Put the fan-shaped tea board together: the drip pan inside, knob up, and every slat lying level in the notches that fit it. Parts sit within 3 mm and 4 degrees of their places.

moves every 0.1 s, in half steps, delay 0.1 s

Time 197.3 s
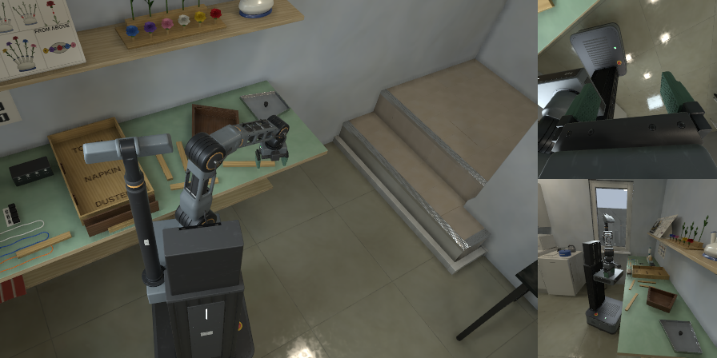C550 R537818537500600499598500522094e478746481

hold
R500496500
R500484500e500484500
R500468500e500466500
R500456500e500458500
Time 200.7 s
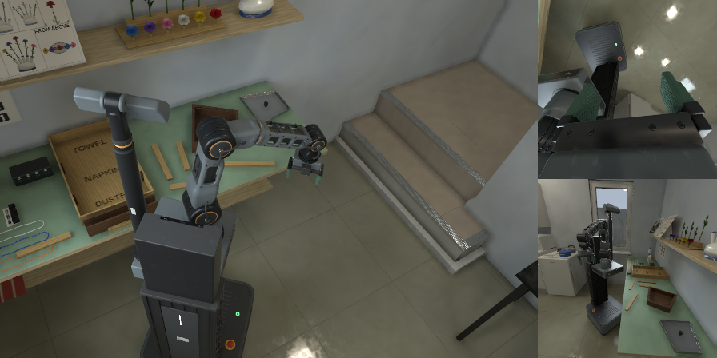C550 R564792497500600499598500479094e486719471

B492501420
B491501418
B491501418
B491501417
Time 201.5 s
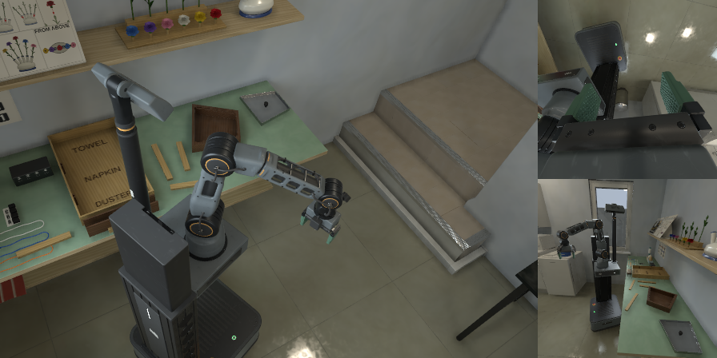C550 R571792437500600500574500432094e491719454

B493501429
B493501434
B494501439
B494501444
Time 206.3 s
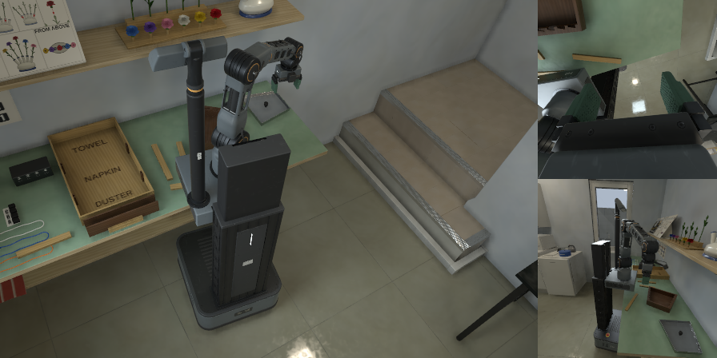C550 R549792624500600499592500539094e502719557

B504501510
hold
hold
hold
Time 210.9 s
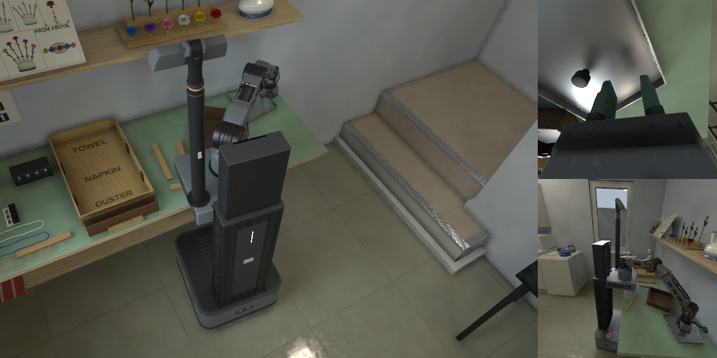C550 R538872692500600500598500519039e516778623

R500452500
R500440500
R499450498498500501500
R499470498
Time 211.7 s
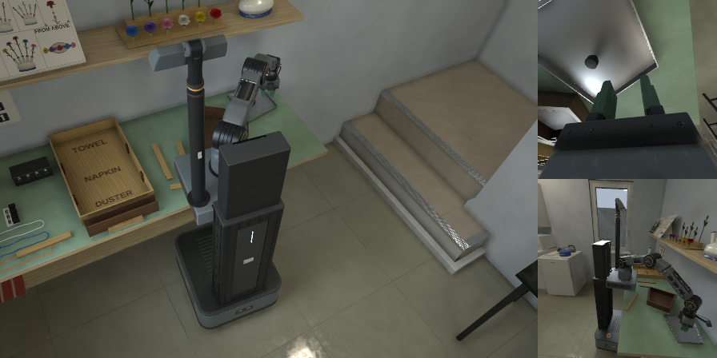C550 R538860691500600500598500519039e515770620

hold
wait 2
R498488501
R492476502
R464480506
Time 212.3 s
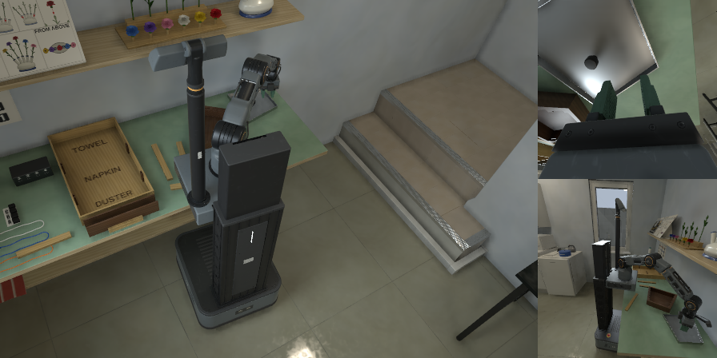C550 R538858692500600500598500519039e515769620

R436494508
R428508510
R437514510
R462518505
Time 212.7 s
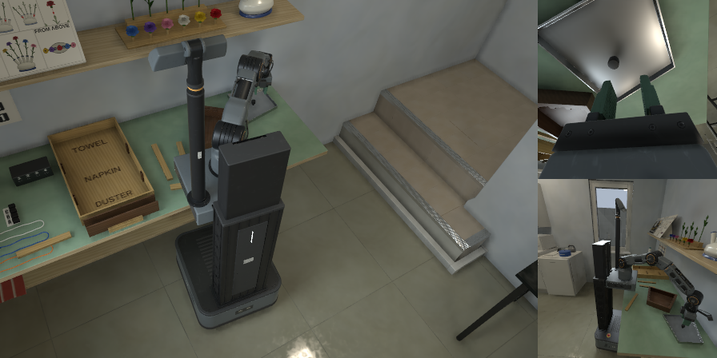C550 R527857693500600500598500519039e509767621

R485514501
R498508501
hold
hold
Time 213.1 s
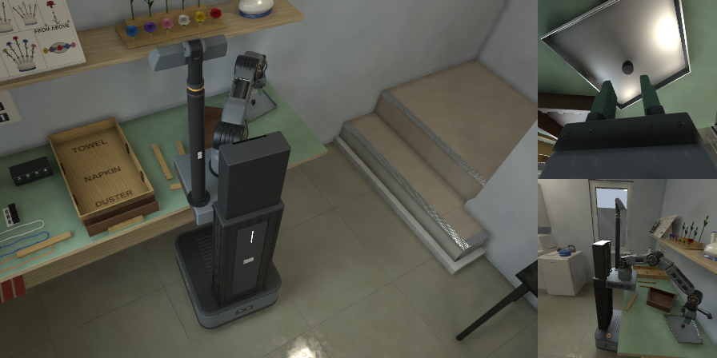C550 R522860694500600500598500519039e507769622

hold
hold
R500512500500498500500
R502528499
R502548499
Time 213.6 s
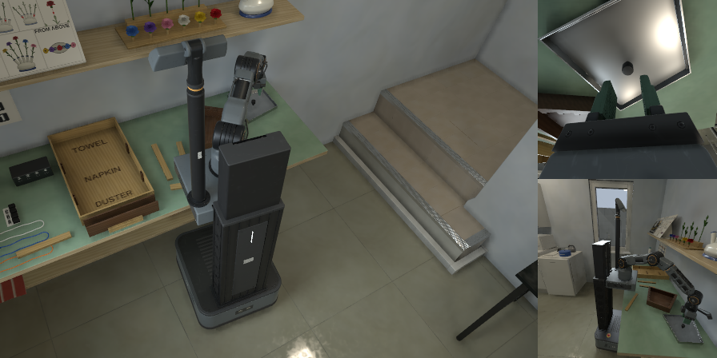C550 R522862694500600500598500520039e507770623

R500560500
R500556500
R500544500
R500528500
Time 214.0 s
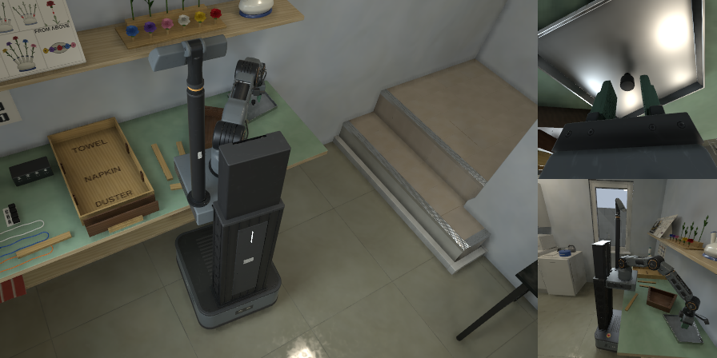C550 R522873694500600499598500520039e507777625

R500514500
R500504500
hold
hold
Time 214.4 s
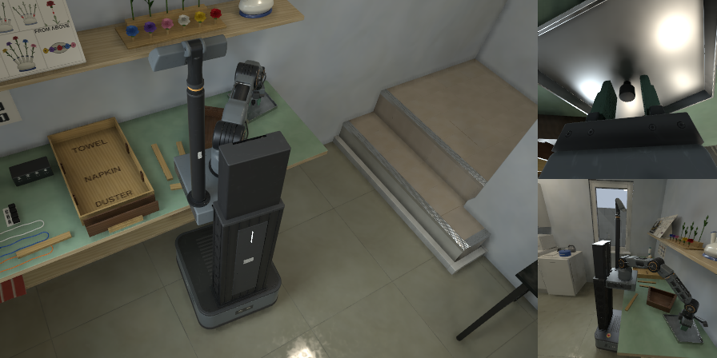C550 R522877694500600500598500520039e508780625

hold
R500500500500500500475
hold
hold
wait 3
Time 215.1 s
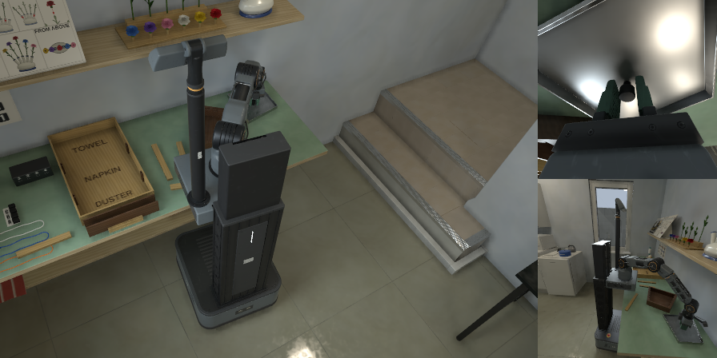C550 R522877694500600500598500520022e508780625

hold
hold
R500490500
R500472500
R500444500
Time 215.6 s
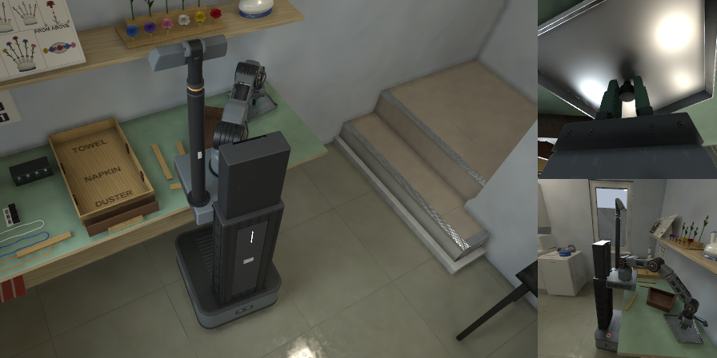C550 R522875694500600500598500520021e508778625

R498414496
R482406480500504500500
R459418450500512500500
R436444425500518500500
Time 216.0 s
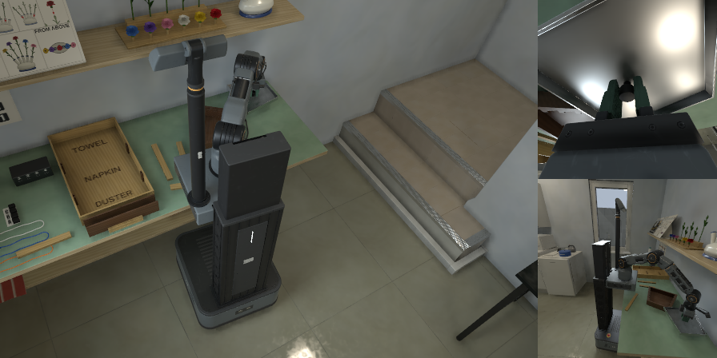C550 R519858691500600500599500517021e506766621

R424476412498520501500
R421496406498520501500
R419500403498522501500
R418498401498522501500
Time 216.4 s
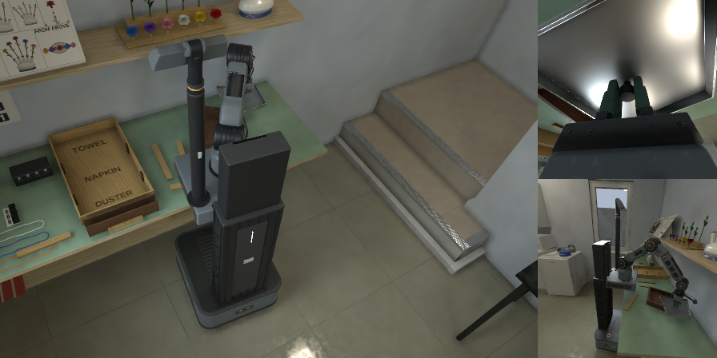C550 R500853669500600501600500499021e496744608

R418500401498522501500
R419500403498522501500
R418500404498522501500
R430514418498518501500
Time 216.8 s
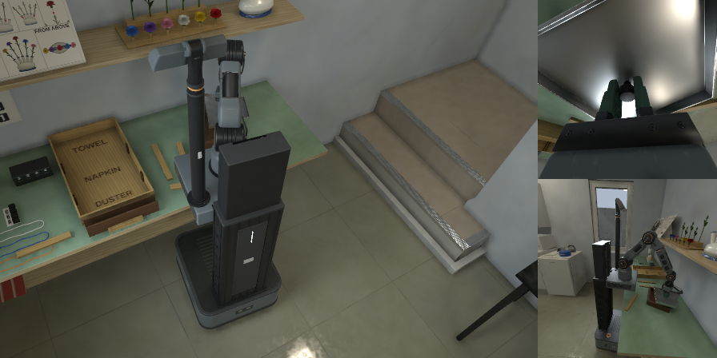C550 R482853647500600500598500482021e488735597

R452538442498512501500
R474544469498506501500
R489530488
R498514496
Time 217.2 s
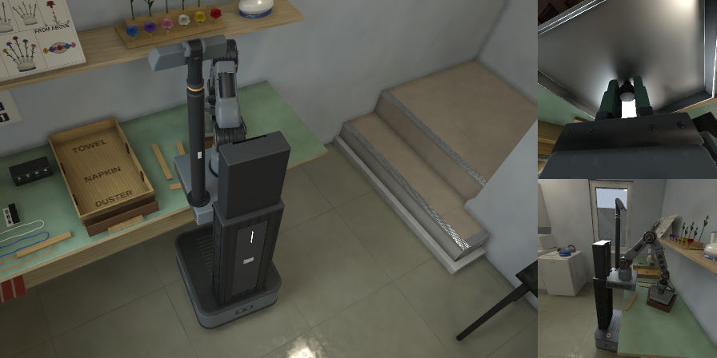C550 R475861639500600500597500477021e483737599

R500504500
R500502500
hold
hold
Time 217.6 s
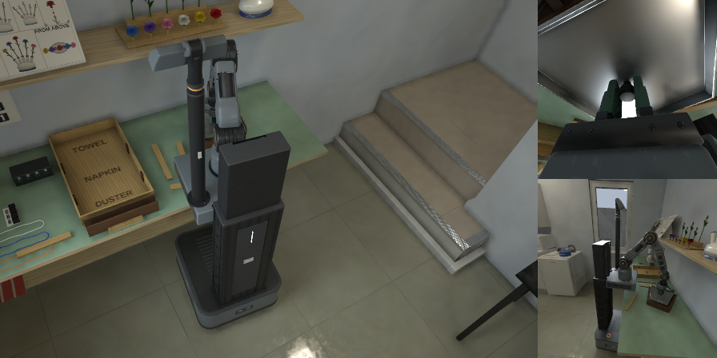C550 R475862639500600499597500477021e483737599

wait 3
R498504505501502502500
R497512511503502501500
R498518508
R499520503
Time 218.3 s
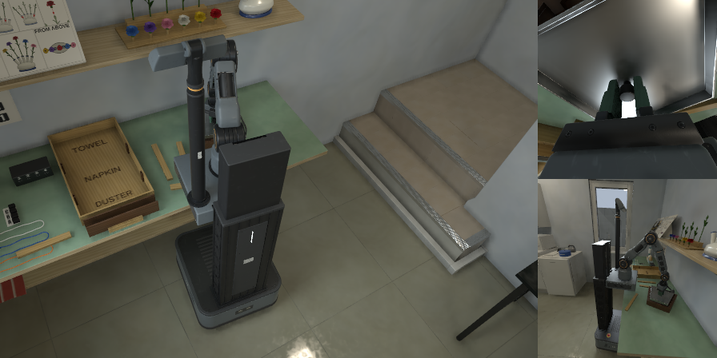C550 R475864640499600501597501476021e482739602

R502524499
R502526499
R500526500
R500526500
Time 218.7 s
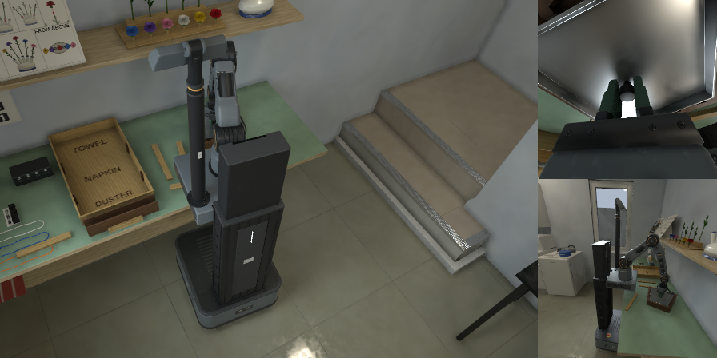C550 R475869640499600501597501476021e482742604

R500526500
R500524500
R500516500
R499508498
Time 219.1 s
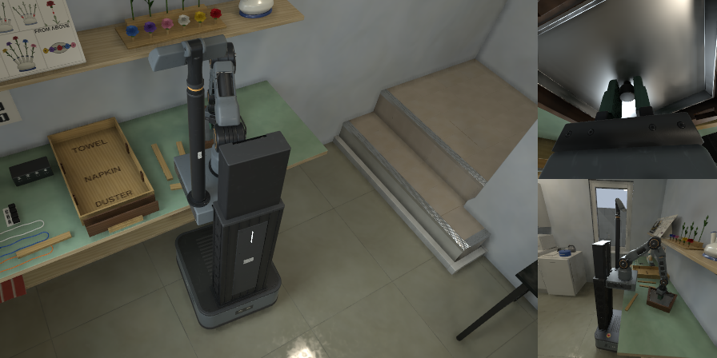C550 R475875640499600501597501476021e481747609

hold
hold
R500498500500500500500
hold
hold
hold
R500500500500500500515
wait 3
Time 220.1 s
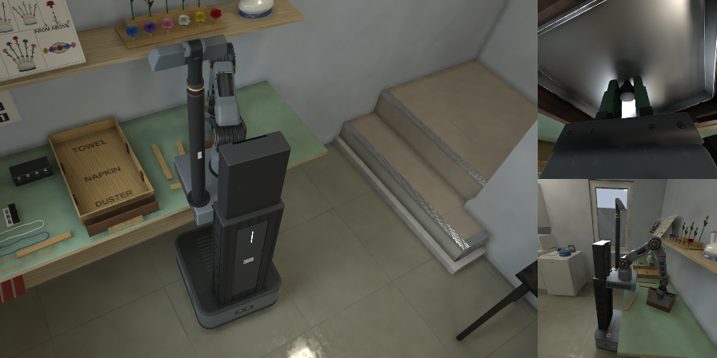C550 R475876640500600501597500476021e481747609

hold
hold
R500496500
R500486500
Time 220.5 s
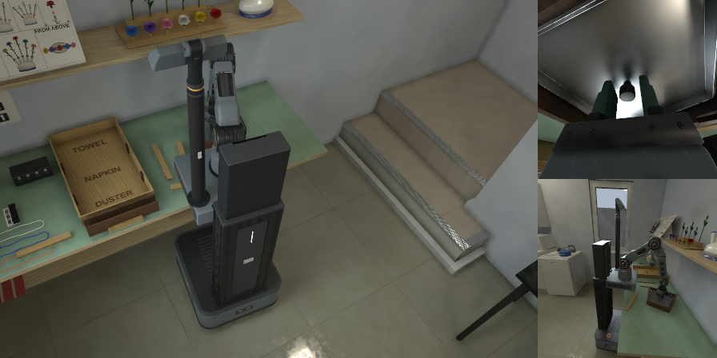C550 R475875640500600501597500476036e481747609

R500472500
R499450498
R499436498
R500432500
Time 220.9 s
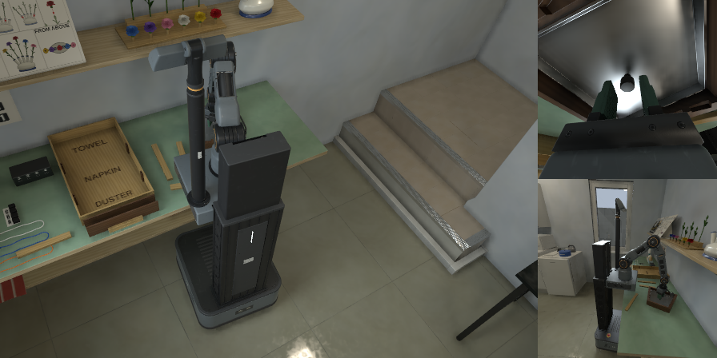C550 R475869640500600501597500476036e482742604

R500442500
R500464500
R500484500
hold
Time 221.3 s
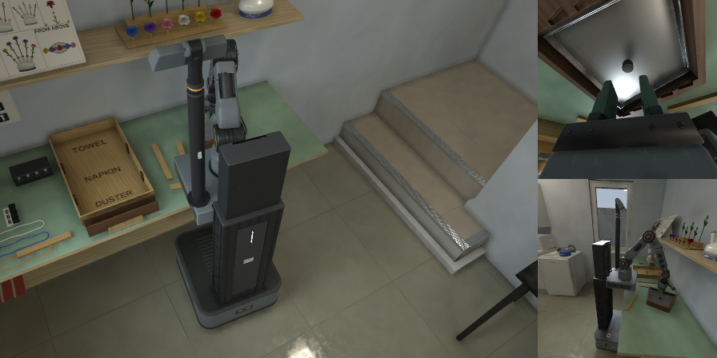C550 R475857640500600501597500476036e483734596

R501498502
hold
R500500500
B499500502
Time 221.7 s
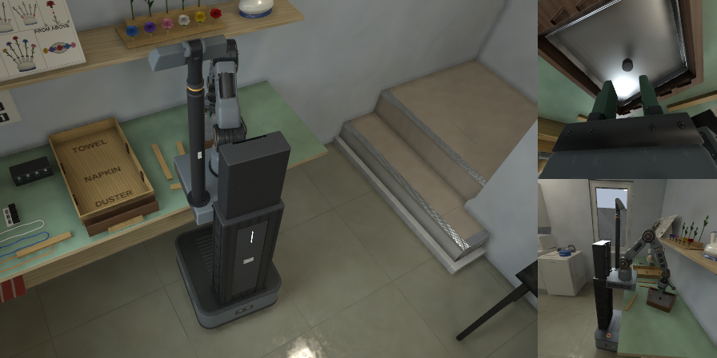C550 R475856640500600501597500476036e484734596

B494500510
B486500523
B477499536
R499498498 B470499548
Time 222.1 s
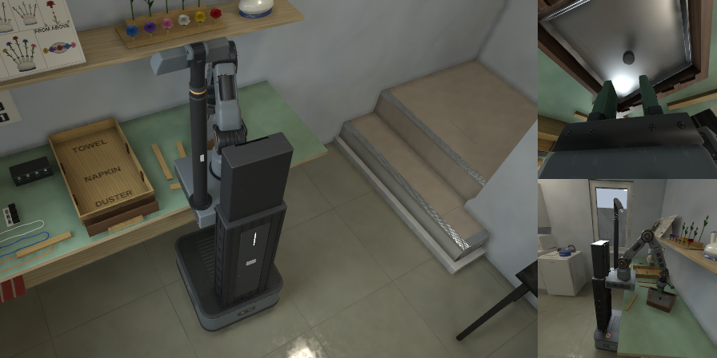C550 R472856635500600501598500480036e483734592

B464498557
R499500498 B459498565
B456497569
B453497573
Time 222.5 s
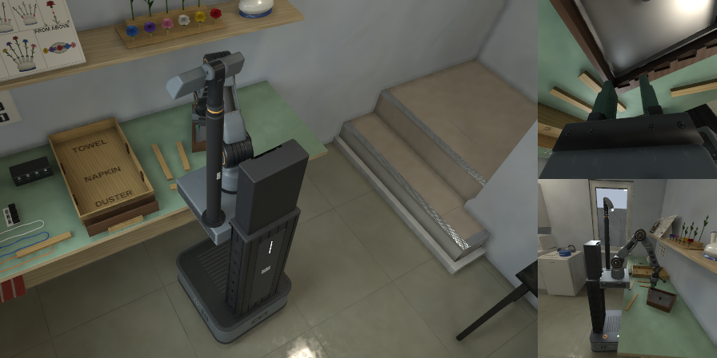C550 R462856613500600501600500499036e481734575

B453497574
B454497572
B456497568
B459497562
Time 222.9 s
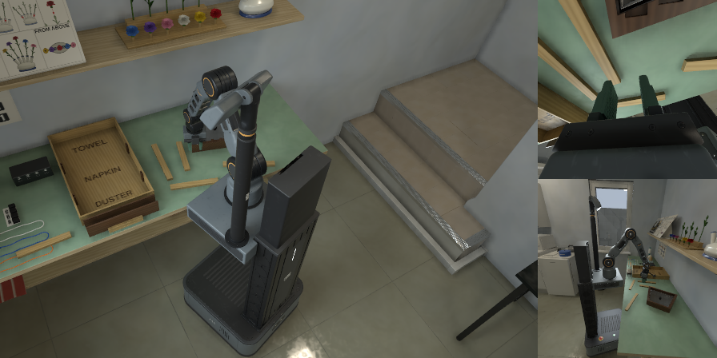C550 R456856585500600501598500521036e484734552

B465498553
R499500503498500501500 B472498542
B480499530
B488499517
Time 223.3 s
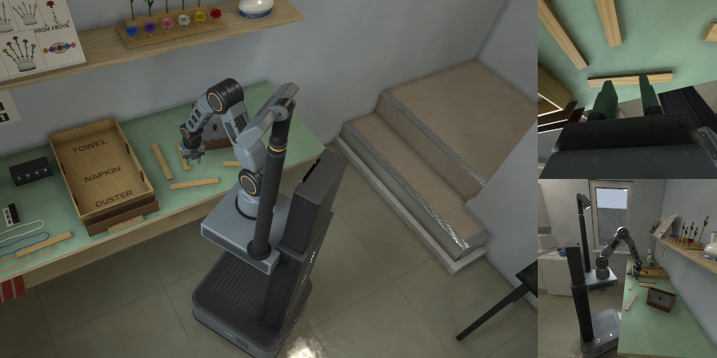C550 R457856564499600500593501537036e490734533

R499502503 B495499506
hold
R501500502
hold
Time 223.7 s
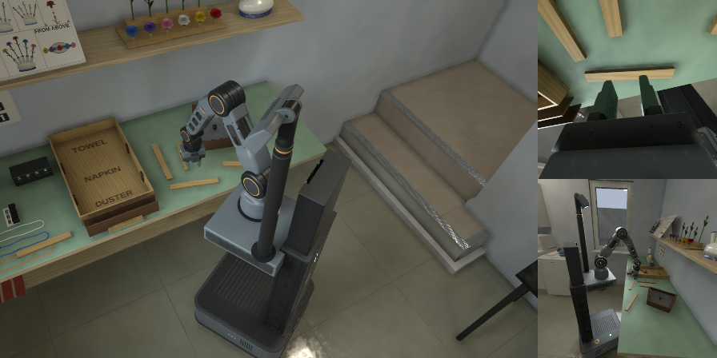C550 R457856563499600500592501538036e491734532

hold
hold
R485500506
R467500514500498500500
R442500523500494500500
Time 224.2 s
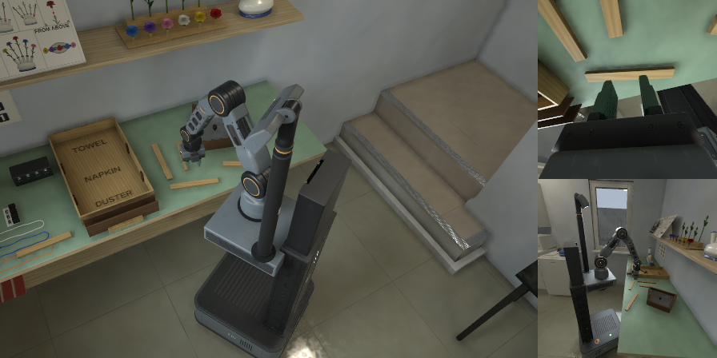C550 R456856563499600500592501538036e490735533

R421500530500494500500
R404500537500494500500
R399502540500492500500
R404506537500492500500
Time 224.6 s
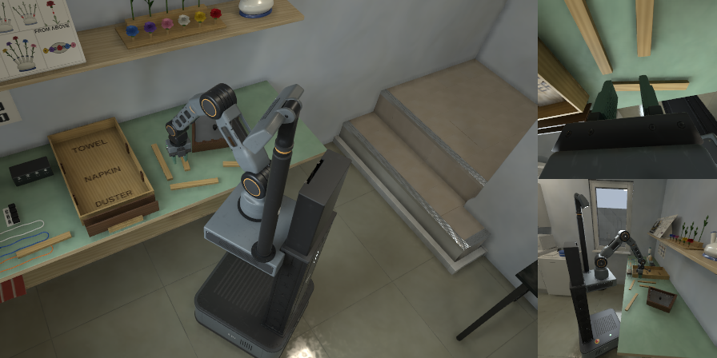C550 R436856571500600500590501543036e479744536

R420512533500494500500
R452516520
R484518509
R499510503
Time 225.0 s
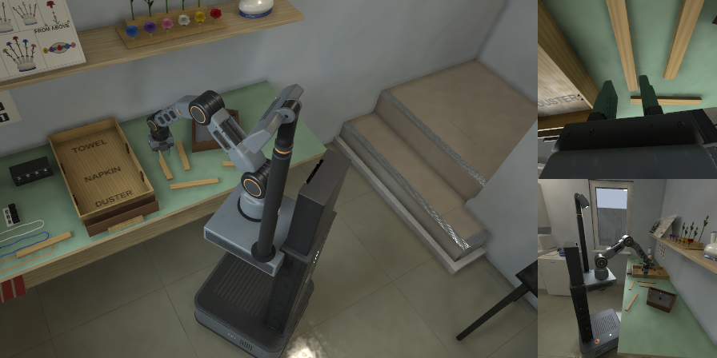C550 R422859577500600499589500546036e473752539

hold
hold
hold
hold
R499514503
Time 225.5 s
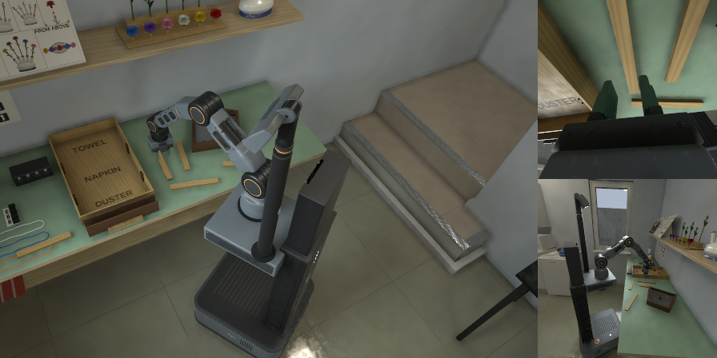C550 R422860577500600500589500546036e473753539

R499530507
R500552512502498499500
R499568510
R498564505500500500500
